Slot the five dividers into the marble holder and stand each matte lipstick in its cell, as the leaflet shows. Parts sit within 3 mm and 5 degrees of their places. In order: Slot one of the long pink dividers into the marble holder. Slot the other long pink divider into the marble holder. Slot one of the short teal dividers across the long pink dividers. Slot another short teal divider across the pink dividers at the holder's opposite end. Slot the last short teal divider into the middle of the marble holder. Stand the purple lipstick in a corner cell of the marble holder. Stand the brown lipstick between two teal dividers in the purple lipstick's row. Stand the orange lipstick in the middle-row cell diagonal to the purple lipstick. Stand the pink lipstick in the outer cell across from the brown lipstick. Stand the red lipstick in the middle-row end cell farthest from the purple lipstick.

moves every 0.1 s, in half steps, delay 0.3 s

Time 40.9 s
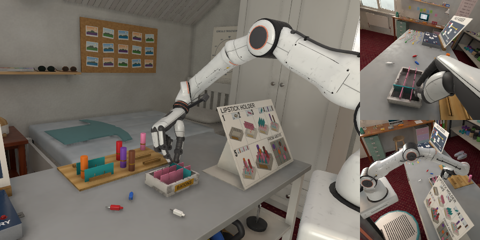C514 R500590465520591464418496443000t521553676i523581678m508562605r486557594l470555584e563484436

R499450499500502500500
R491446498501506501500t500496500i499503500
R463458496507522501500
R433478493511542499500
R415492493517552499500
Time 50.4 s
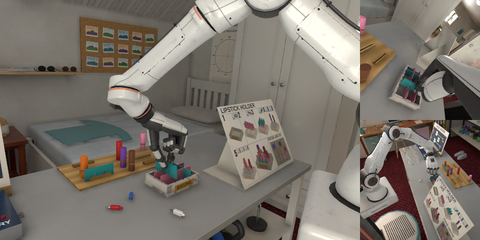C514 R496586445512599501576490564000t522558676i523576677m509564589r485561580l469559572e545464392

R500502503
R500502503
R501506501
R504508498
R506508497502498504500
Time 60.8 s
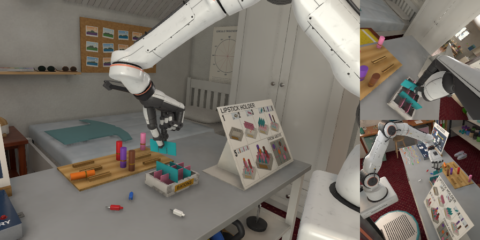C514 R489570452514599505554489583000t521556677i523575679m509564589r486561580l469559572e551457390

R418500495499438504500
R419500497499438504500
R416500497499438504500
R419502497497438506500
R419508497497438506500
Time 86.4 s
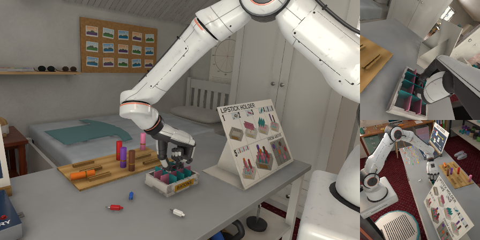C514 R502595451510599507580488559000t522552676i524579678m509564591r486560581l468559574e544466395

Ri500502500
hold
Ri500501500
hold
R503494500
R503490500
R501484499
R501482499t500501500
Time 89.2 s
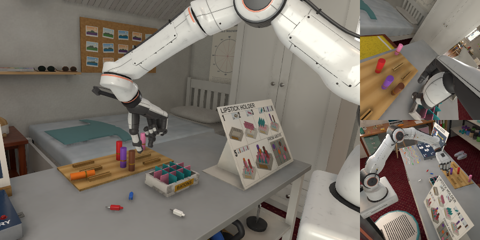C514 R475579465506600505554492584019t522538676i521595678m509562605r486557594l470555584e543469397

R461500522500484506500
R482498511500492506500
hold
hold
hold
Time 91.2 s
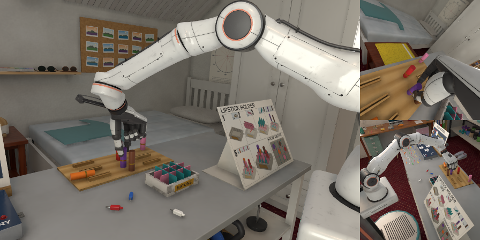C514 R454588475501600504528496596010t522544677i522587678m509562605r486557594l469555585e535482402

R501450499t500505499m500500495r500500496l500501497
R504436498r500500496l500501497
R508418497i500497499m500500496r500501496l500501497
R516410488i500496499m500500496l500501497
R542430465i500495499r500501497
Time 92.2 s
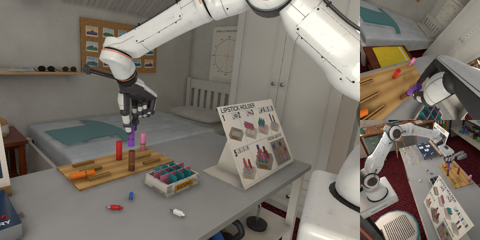C514 R464563466500600505528495596008t522545676i522585678m509563593r486558583l469558575e547463395

R567524447t501510498i501491498m500500498
R540542468r500501499l500500499
R518546486i501491497
R508536497
R503518500
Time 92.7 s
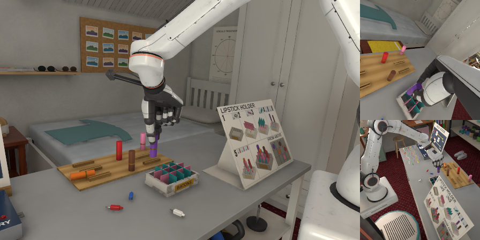C514 R486567450500600505528495596008t522546676i522585678m509564590r486560580l469560573e563447385

hold
hold
hold
R503506503497500500500
R504516504496500502500
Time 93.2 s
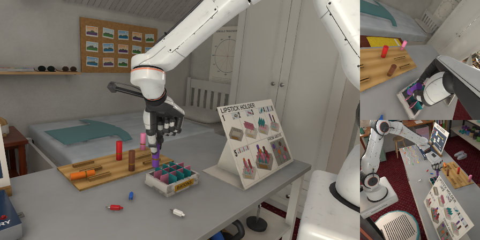C514 R487573449501600504528496596008t522545677i522585678m509564589r486561580l469560572e560449386

R506526503
R504532498
R501536499
R501536499
R503528500
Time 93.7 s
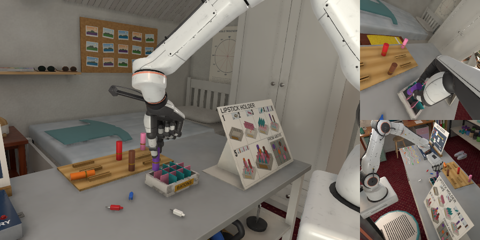C514 R487578449500600502528498596008t522546677i522585678m509564589r486561580l469560572e559450387

R503520500
R503514500
R503512500
hold
hold
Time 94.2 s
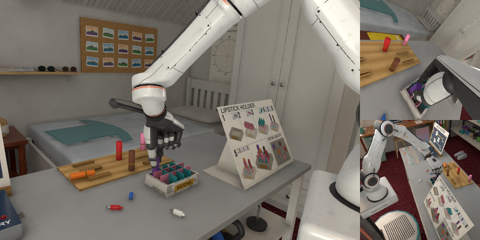C514 R487585449501600502528497596008t522546677i522585678m509564589r486561580l469560572e555453388

hold
Rt501507498i501493498
Rt500502499i500498499
Rt500499500i500501500
Rt500499500i500501500
Rt500498500i500502500
Rt500498500i499502500
Rt500497500i499503500
Rt500498500m500500503r500499502l500499502
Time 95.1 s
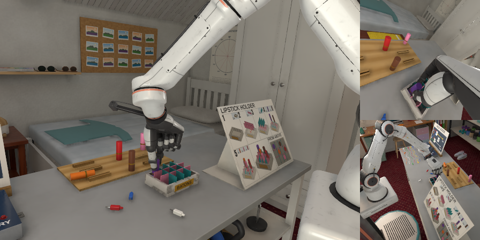C514 R487587449500600503528497596010t522544677i522587678m509564589r486561580l469560572e554454389

Rt500498500i500503500m500496506r500498506l501496504
R501486499m500500508r500498505l500498506
R501470499i500502500m500499505r500498509l502497505
R501456501m499503507l501499507
R497454506t500497500i500503500r500499506l501499506
R477466522500496500500m499502505
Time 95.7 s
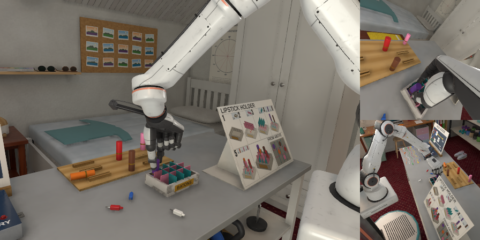C514 R487585449500600503528497596015t521541676i522592678m510562596r486558585l469557577e555454389

R454482542500492500500m500500503r500500503l500500502
R431494561501490499500
R421498569503488500500m500499502
R427500566503488500500m500499502
R438500557501488501500
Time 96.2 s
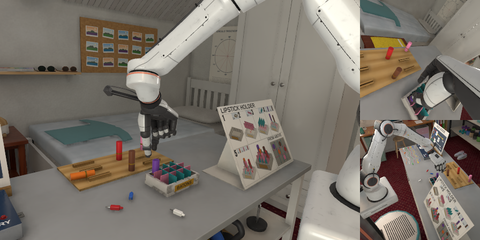C514 R480577455501600503524497597021t521538676i522596678m509563602r486557593l469555584e556453389

R461506537m500499502
R482512516503496503500m500500501
R496510504
hold
hold
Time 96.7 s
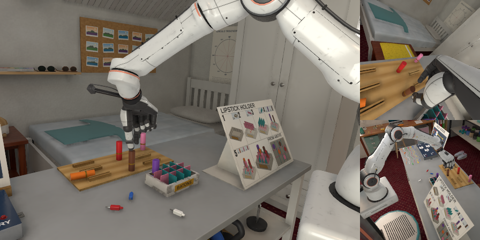C514 R464579469502600503516497599020t521538676i522596678m509562605r486557594l469555584e546465397

hold
hold
hold
R501508499
R500518497499500501500
R501526496
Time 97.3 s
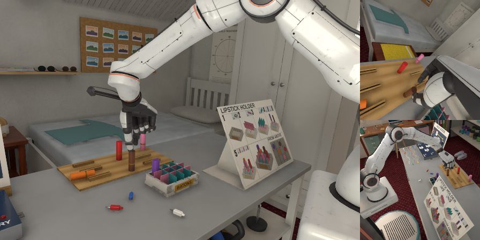C514 R463580469501600504515496599020t521538676i522596678m509562605r486557594l469555584e545466397

R503526497t500502500i499497500
R504526498t500508500i500492500
R503522500t500502500i500498500
Rt501506499i501494499m500500498r500500498l501500499
R503502500t500502500i500496500m500500501r499500500l501500500
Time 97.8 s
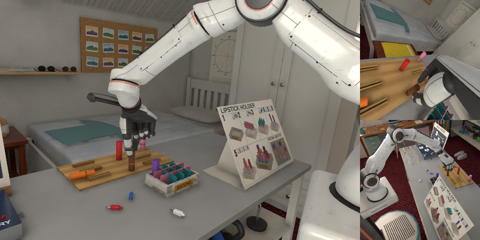C514 R463586469501600503515496599018t521539676i521595678m509562605r486557594l469555584e544468398

Rt500503500m500500501
Rt500502500i500497500r500500501l500500501
Rt500499500
Rt500504499i500495498m500500498r500500499l500500499
R501496499t501508498i501492497m500499495r500500496l501500496
R501484499t501510498i501491498l501501496
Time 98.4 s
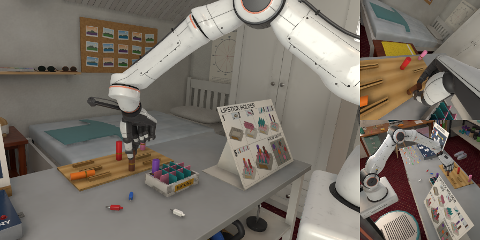C514 R463588469500600504515496599009t521544676i522587678m509562606r486557594l470555584e543469398

R500470500i501493498m500500495r500500496l502501496
R501454501m500500495r500500496l501501496
R503440500i501492498r500500496
R508422500m500500496r500501496l500500497
R517414496m500500496r500501496l500501497
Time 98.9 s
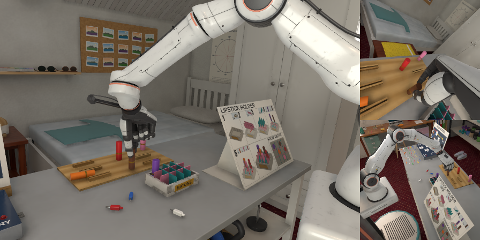C514 R463586469501600504515496599007t522545676i522585678m509561601r486557590l470556581e544468398

R548428489
R580454484m500500496r499501496l500501497
R604480478m500500496l500501497
R609494478
R598500478m500501497r500502498l500502499
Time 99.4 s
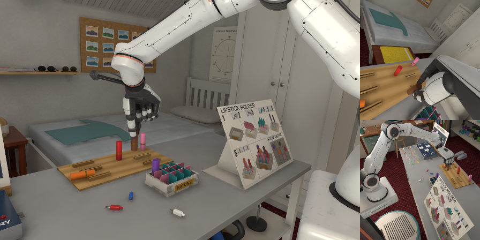C514 R467566468500600504515496599007t522545676i522585678m509562594r486558584l470557575e552457394

R584500482
R563500487
R541500491m500501500r499502499
R520500496
R507500498
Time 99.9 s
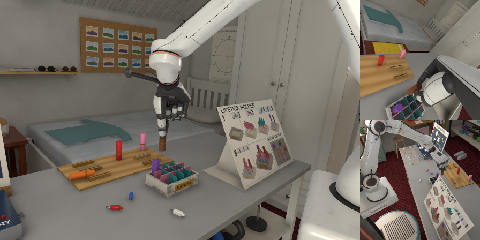C514 R493564462499600504515496599008t522545676i522585678m510563589r486560580l469560572e571444388

hold
hold
hold
R501508501
R501520501
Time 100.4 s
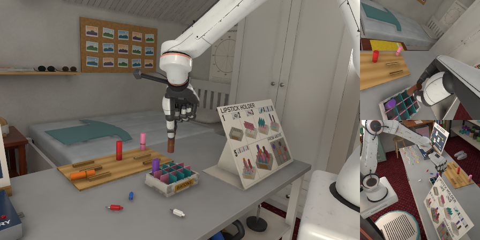C514 R499564461500600504515496599008t522545676i522586678m510564589r485561579l469560572e574442387

R503538500
R503548497
R503550497
R503546497
R504544498
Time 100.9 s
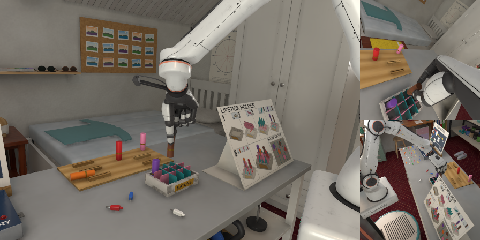C514 R499570461501600503515497599008t522545676i522586678m510564589r485561579l469560572e571443388

R503542500499500501500
R503534500
R503524500
R503518500
R503514500
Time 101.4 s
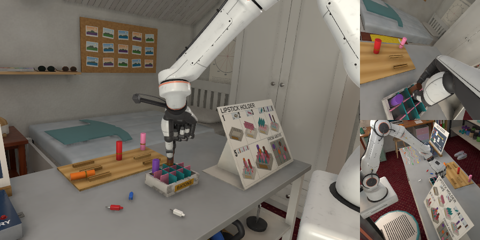C514 R499582461501600503515497599008t522545676i522586678m510564589r485561579l469560572e565448392

hold
hold
Rt500507498i501494498
Rt500502499i500498499
Rt500499500i500501500
Rt500499500i500501500
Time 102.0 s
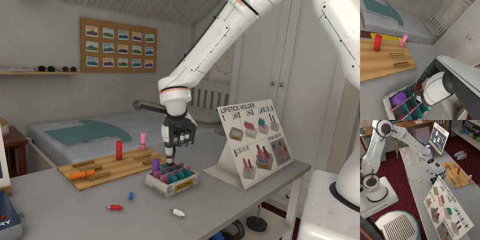C514 R499587461500600503515497599008t521545676i522586678m510564589r485561579l469560572e563449393

Rt500498500i500502500
Rt500497500i499502500
Rt500497500i499503500
Rt500499500i499503500m500500503r500499502l500499502
R501496499t500499500i500503500m499501506r501495505l501497507
R501484499m499499507r500499507l501498505
R501468499i500501500m500496508r500499505l501498507
R500454500m500498509r500500503l501498505
R493452499501498499500t500497500i499502500m500500507r500501505
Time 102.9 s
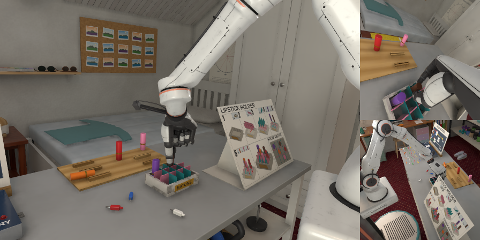C514 R499587461500600503515497599015t521541676i521591678m510564592r486559582l469559575e563449393

R460466491503490494500i500502500m499502505r500501505l501499503
R424488482504482487500m500501503r500500503l501500502
R394500477508476483500m500500502r500499502
R381502473508472483500r500499502l500500501
R375500470508470483500r500499502
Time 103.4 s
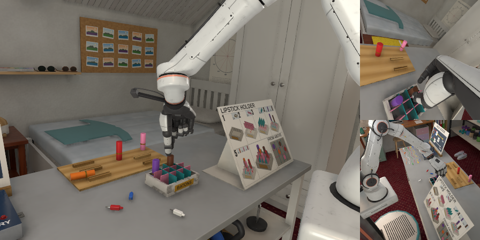C514 R495577460501600504512496599018t521539676i521595678m509562603r486559590l470555583e565447390

R378500470508472483500
R377502472509470484500
R377502472508470485500
R380502472508470485500
R386500474508472485500
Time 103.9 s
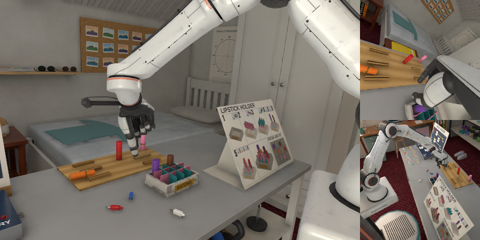C514 R468577454516598512489490599019t521538676i522595678m509562605r486558593l469555585e546461388

R398502478506474487500
R414502481505478491500
R427504485505480494500
R440520489504484496500
R457542493504488496500
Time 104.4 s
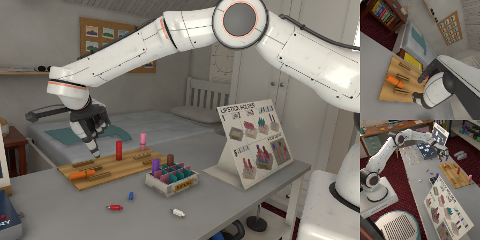C514 R433578446529593525460488591019t521538676i522595678m509562605r486557593l469555585e529485385

R477548498
R492538500
R500520503
R503508503
hold
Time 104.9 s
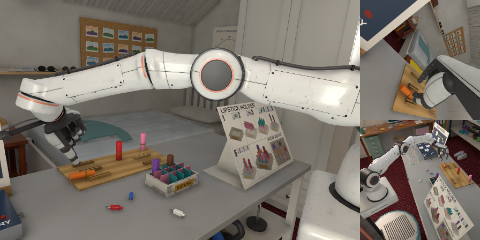C514 R419586443532589532448489585019t521538676i522595678m509562605r486557593l469555585e521509383

hold
hold
hold
R503512503
R503526506
R504536504
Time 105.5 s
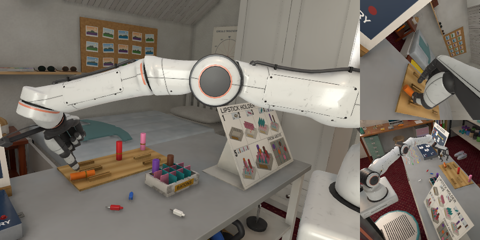C514 R419589443530590532448488585019t521538676i522595678m509562605r486557593l469555585e521510383

R504534504
R504528501500498500500
R504520501
R503516500
R503518500
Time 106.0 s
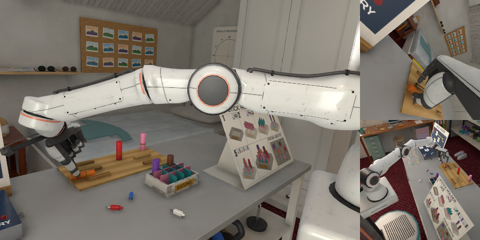C514 R419596444531590532448488585019t521538676i522595678m509562605r486557593l469555585e521515383

hold
R504504501
Rt502499501
Rt502503501i500495500
hold
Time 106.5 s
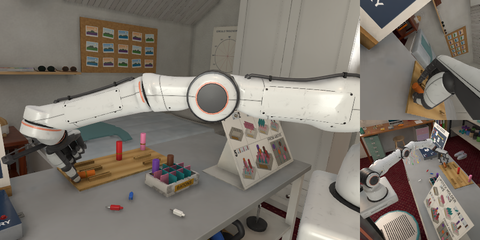C514 R419600444530590532447488584019t520538676i522595678m509562605r486557593l469555585e520519383

R504506501t502501500i500498500
Rt502508498i500493498m500500498r500500499l501500499
Rt502513497i501489497m500499495r500500496l501501496
Rt503517496i502486496
Rm500500495r500500496l501501496
Ri501491497m500500495r500500496l501501496
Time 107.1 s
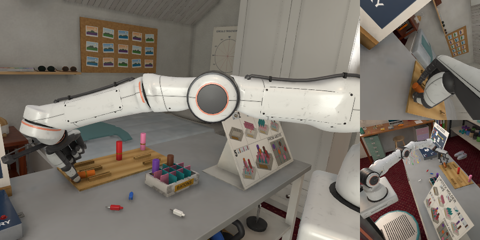C514 R419600444531590531447488584013t520541676i522588677m509562604r486557593l470555584e520519383

Rt503512497r500500496
Rm500500496r500501496l500501497
Ri501490497m500500496r500501496l500501497
Rm500500496r500501496l500501497
Rm500500496r499501496l500501497
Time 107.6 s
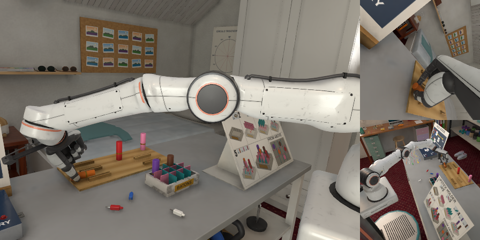C514 R419601444531590532447488584006t520546675i522585676m509561597r486557586l470557578e520519383

hold
Rm500501497r499502498l500501498
R503494503
R503478503m500502498r500502499
R503454503t502510498i501492498r500502499
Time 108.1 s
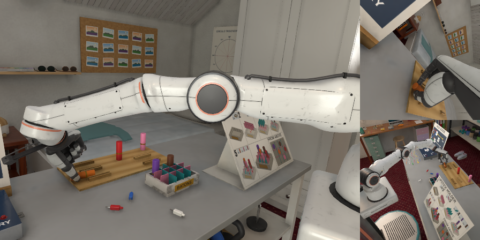C514 R419601444530590532447488584006t520545675i522585677m510562591r486559581l469559574e520519383

R503428500t501508498i501494498
R504406498t501510498i501492498
R504384498t501508498i501493498
R506374500500498497500t501506499i501494499
R510378501501494490500t501507498i501492498
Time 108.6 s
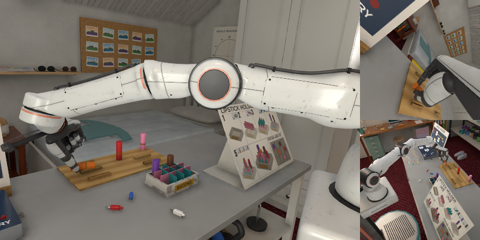C514 R419590444530590532447488584007t521546676i522585677m510564589r486561580l469559572e521512383

R518404501502488477500t501509498i502490497
R528446499507478460500t501511497i502489496
R535480497509470449500i502489496
R539498495510466444500t501513497i501488497
R544504497510466444500
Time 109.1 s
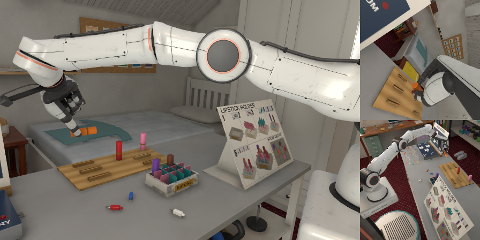C514 R421562444535587534442491581007t521546676i522585677m510564589r486561580l469559572e523499383

R544508497509466446500
R544508497506468446500t501508498i502492498
R544506497506468446500t500504499i501495499
R544506497506468446500m499500501
R547506496506470443500t500506499i500493498
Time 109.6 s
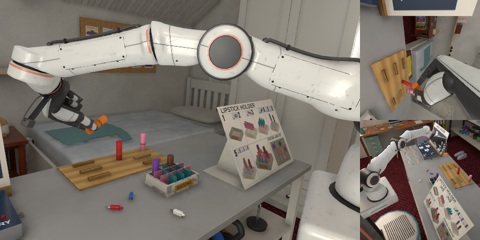C514 R433559445559556558422523558007t520547676i522585678m510564588r486561580l469559572e523497380

R547508496505470445500t500504499i500495498
R547508496505470445500t501506499i501494498
R548504498505470445500t501507498i501493498
R548506498503472446500t501509497i501491497
R550504499502472445500t501511497i501489497
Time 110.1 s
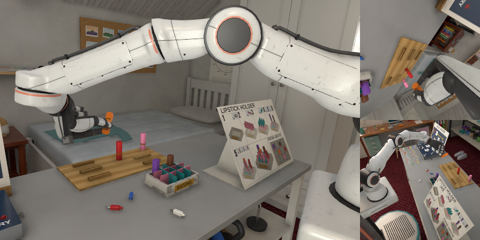C514 R444560445558520579429560537008t520546677i522585678m509564589r486561580l469559572e526490377

R550504499503472443500t501509497i501491497
R551504498503474443500t501507498i501492498
R550504499502474445500t501506498i501494498
R551502500502474445500t501508498i501492498
R555500502503474443500t501506498i501494498
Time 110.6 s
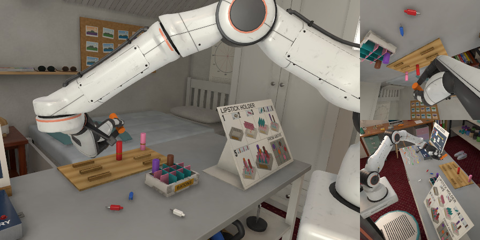C514 R456560445535490593462589524007t520546676i522585677m509564589r486561580l469559572e529481375

R554500500503474443500t501505499
R552500502503474443500t501507499i501493498
R551498503503476443500t501509498i501492498
R551496503502476445500t501511497i501491497
R551496503502476442500t502511497i502489497
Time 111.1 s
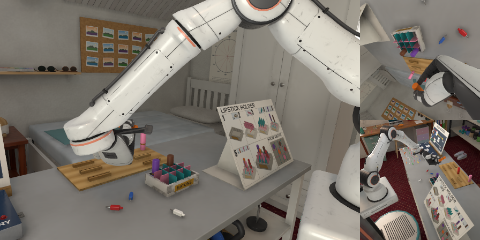C514 R467560445500478597507597522008t520545676i522585677m509564589r486561580l469559572e534472373

R553496505502476442500t502513497i502487496
R553494505503476443500
R551492506503476443500i502486496
R550492505503476443500t502513496
R547492505503476443500
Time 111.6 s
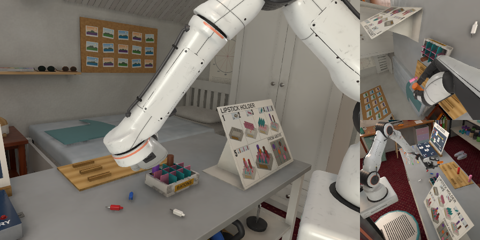C514 R477560446468484593546583530006t520547676i523585677m509564589r486561580l469559572e541463373

R548492506503476443500
R547492505503476443500t502512497i502488496
R544490505503476443500
R544490505503476443500
R543498507505476445500
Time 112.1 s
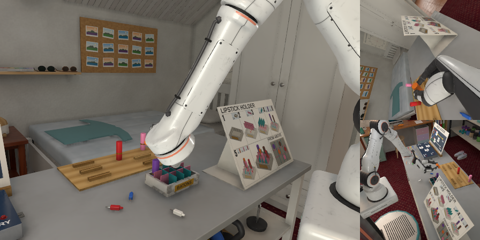C514 R490560447441510580575544550006t520547676i523585678m509564589r486561580l469559572e551454374

R538510505505478450500
R529522504504486463500
R516532501502494480500
R504528498
R500512500t502510497i501490497
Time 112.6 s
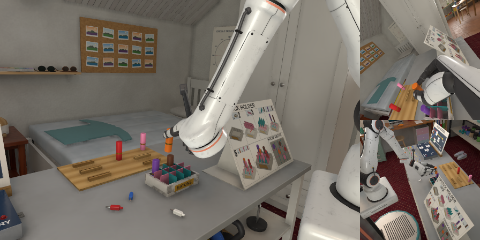C514 R500562447437540566573504568006t520546676i523585677m509564589r486561580l469559572e561447375

Rt502509498i500492498
Rt502505499i500496499
hold
R504504501499500501500m500500502r500499501l501500501
R503514503496498502500t500504499r500499502l501499502
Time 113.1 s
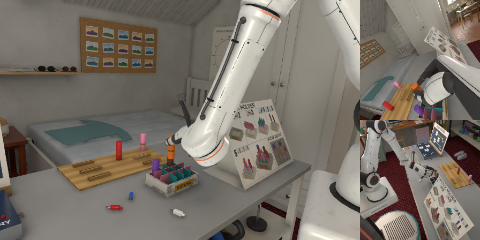C514 R501567447438543566573499569007t520546676i523585678m509564589r486561580l469559572e558449376

R502526504492498503500m500500502
R500534503489500503500m500500502
R500536503489500501500t501505499r500500501
R500530503492500500500t501506498i501493498r500500499
R501518501493500502500t501508498i501492498m500500499l500501499
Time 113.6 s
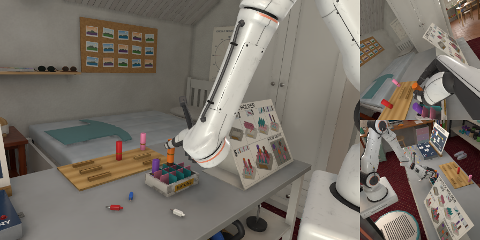C514 R501571448437544564572503569007t520546677i523586678m509563591r486560582l469558574e557450377

Rt501506498i501493498m500500498r500501498
R503500500t501506499
Rt501505499i500495498
hold
Rm500500501r499500500
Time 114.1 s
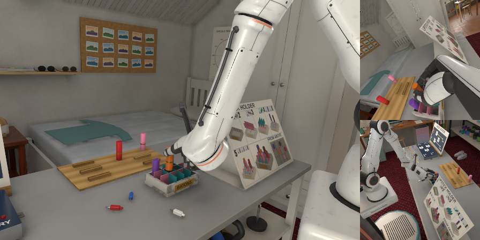C514 R500577448436547561572508569007t520546676i523585678m509563591r486561581l469559573e554452378

hold
R501502501
R501508501501498499500
R501510501
R503508500
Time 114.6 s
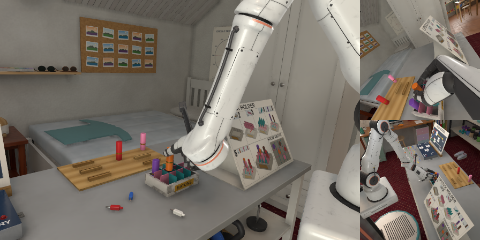C514 R500577448436547561572508569007t520545677i522585677m509563591r485561581l469559573e554452378

R503508500
R503510500
R501510501
R501508501
R503508500
